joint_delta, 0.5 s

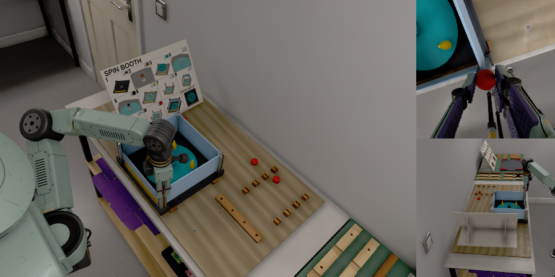R joints -76 113 60 124 54 99 -38, 547 24 159, 0 0 -100, -34 -94 0, 28. Torso joints 611. Base. Camera 240 -448 1023, 49 47 -74, 76 -64 9

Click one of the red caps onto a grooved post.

R501507494493494508501490 B500500500
